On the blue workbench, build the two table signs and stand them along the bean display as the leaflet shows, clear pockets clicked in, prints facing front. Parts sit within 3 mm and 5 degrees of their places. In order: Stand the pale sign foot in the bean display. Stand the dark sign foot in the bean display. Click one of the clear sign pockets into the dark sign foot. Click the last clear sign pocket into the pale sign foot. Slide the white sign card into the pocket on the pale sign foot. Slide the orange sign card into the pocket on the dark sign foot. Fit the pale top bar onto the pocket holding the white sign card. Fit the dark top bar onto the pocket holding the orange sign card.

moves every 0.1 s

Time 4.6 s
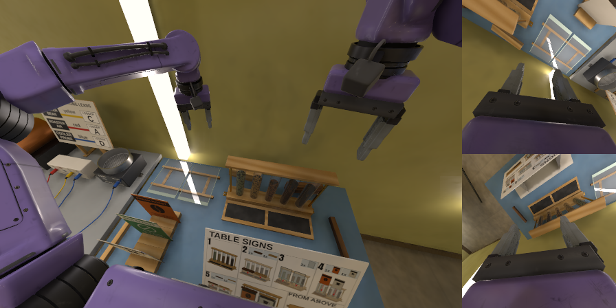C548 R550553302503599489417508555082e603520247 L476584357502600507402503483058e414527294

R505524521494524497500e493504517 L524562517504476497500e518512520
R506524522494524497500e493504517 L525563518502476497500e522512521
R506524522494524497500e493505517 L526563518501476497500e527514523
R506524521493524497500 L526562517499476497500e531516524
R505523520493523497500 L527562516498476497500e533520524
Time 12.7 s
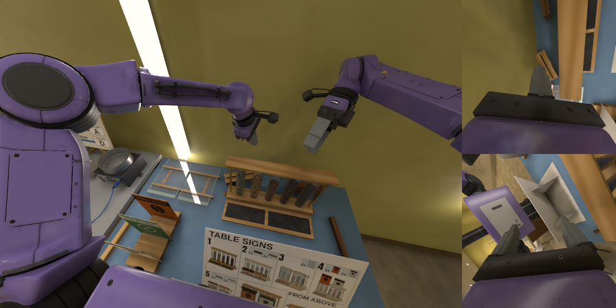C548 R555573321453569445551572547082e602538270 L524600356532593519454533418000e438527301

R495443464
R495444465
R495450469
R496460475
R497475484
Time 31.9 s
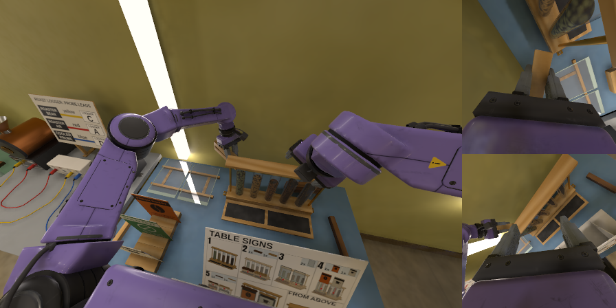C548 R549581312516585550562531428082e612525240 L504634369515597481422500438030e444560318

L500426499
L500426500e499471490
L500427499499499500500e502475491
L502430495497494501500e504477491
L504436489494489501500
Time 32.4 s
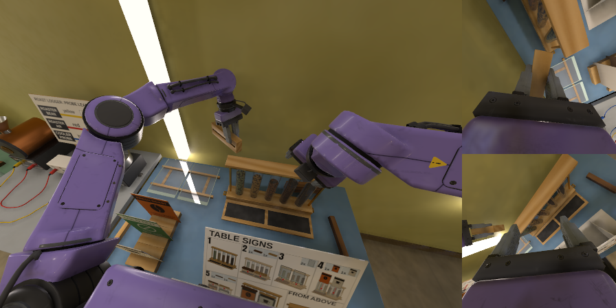C548 R549581312516585550562531428082e612525240 L504605368516597480424499435030e443548314

L507447484492484502500
L509459480490481502500
L510469479489479502500
L509476479489478502500
L510480479488478502500
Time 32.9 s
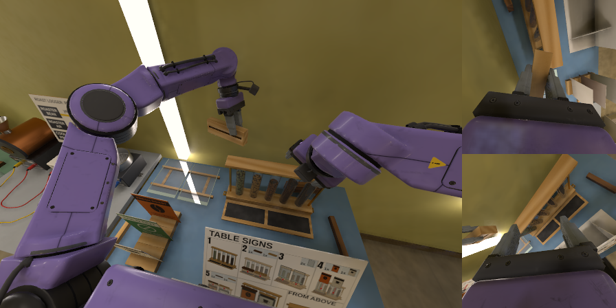C548 R549581312516585550562531428082e612525240 L507591361520594472444487418030e445541310

L511482479488478502500
L513484478487479501500
L516485477486480500500
L520488476485480499500e496497498
L523489476484481497500
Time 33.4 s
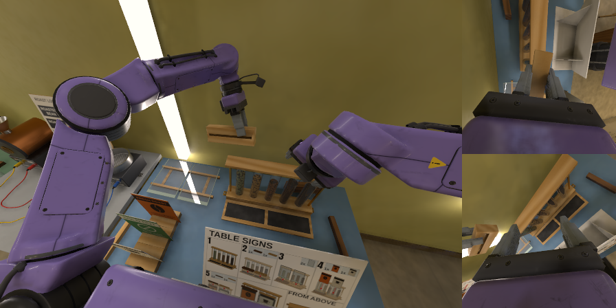C548 R549581312516585551562531428082e612525240 L514585352529588462470470409030e444537308

L528492476483483495500
L532494476482486493500
L536496475481488491500
L539498475481489489500
L540499476481490488500
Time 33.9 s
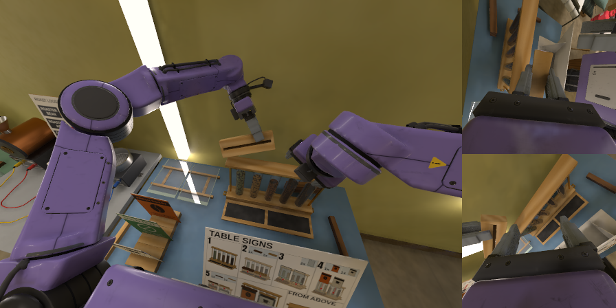C548 R549581312516585551562531428082e612525240 L527583342547572448482450415030e443539310

L540499477481490488500
L540499477481490488500e499517508
L540499477481490488500
L541499477481490487500
L541498478481490487500
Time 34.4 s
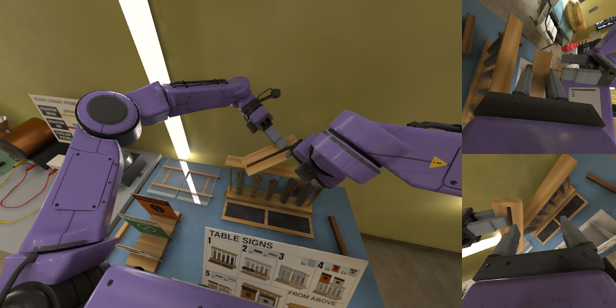C548 R549581312516585551562531428082e612525240 L544583333565547440483432428030e444545313

L540499478481490487500
L539499479481490488500
L534499481483491489500
L527499485486493491500
L518499490491495494500
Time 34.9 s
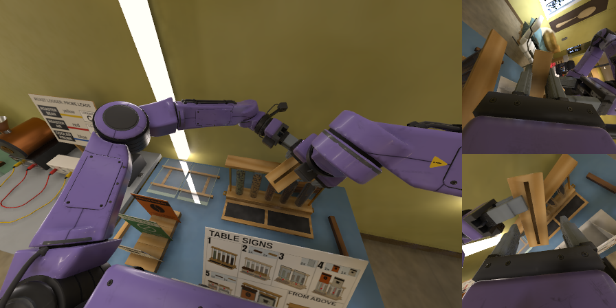C548 R549581312516585551562531428082e612525240 L558583325577522440480420444030e445552315

L510499494495497496500
L505499497498499498500
hold
hold
hold
hold
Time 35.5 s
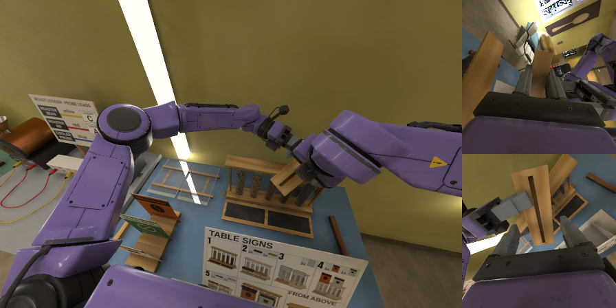C548 R549581312516585551562531428082e612525240 L560583324579519441479419446030e445553316

R501508504
R502517508
R503522511
R503522512 L500500501499500500500
R503520512
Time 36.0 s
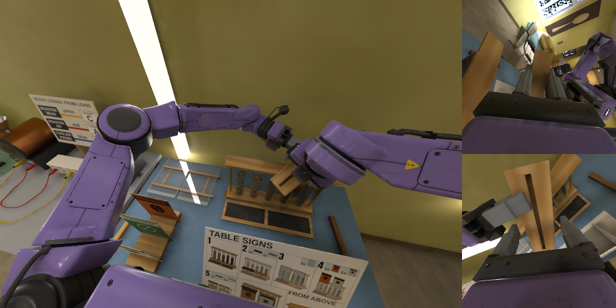C548 R550587315516585550562531428082e612526243 L560583324579519441479419446030e445553316

R503519511
R502513508
hold
hold
hold
R500500499
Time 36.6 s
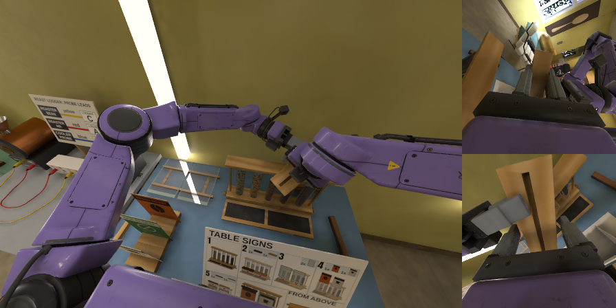C548 R551592318516585551562531428082e612527246 L560583324579518441478419446030e446554316

R500500499500500500460
R500500499500500500460
R500500500500500500460
R500500500500500500490
R500500500500500500490 L499499499500500500526
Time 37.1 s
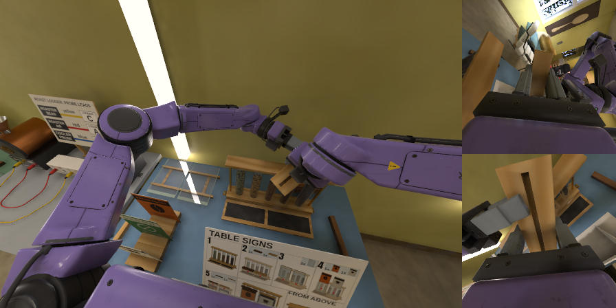C548 R551592318516585550562531428060e612527246 L560583324579519441479419446032e446554316

R500500500500500500490
hold
L500500500
L495499503
L487497510
R501501499499502501500 L479495516
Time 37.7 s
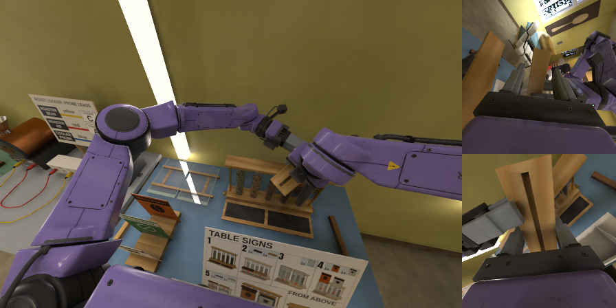C548 R551592318516585550562531428060e612527246 L557582326579519441479419446056e444553316

R503506498497505503500 L474494520
R505513498494510506500 L476494517
R508519497492514509500
R510522497490517510500
R512523496489518511500 L499500501
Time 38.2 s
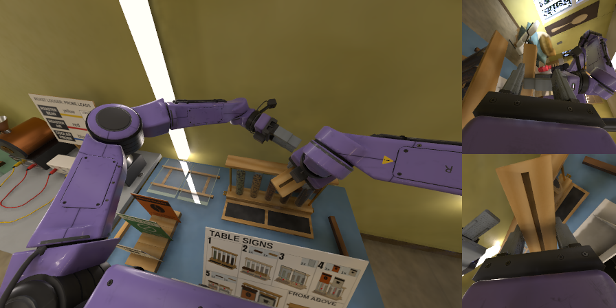C548 R554598317514591540547529416060e613530248 L551580331579518441479419446056e440553316

R512523495488518511500 L500500500
R511522494489518511500
R510522493489519511500
R510521492489519511500
R510521491489520510500
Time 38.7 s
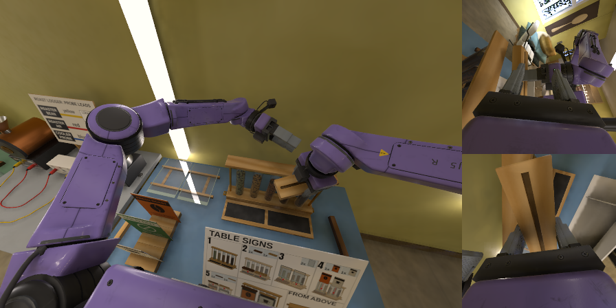C548 R558607314507597522519520404060e617536250 L551580331579519441479419446056e440553316

R510520489489519510500
R510520488490520510500
R509521488490520510500
R509527488490519509500
R509537489490518509500
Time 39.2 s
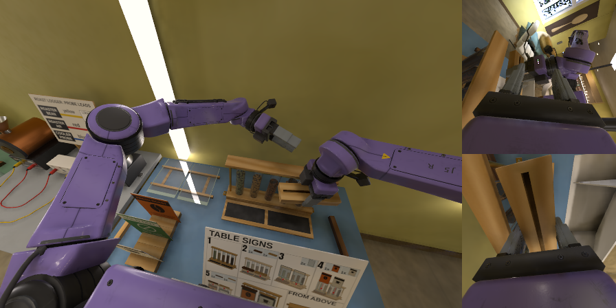C548 R562617310498600507490506401060e622543249 L551580331579519441479419446056e440553316

R507549493492514507500
R505559498495509504500
R503566502
R502569504
R501570505
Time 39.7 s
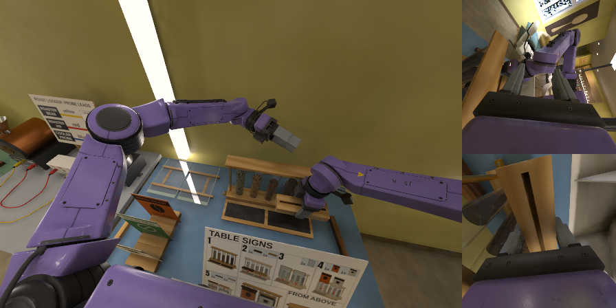C548 R564641310493600501479499402060e624553255 L551580331579519441479419446056e440553316

R501570505
R501568505501500500500
R501564504
R500555502
R500542501
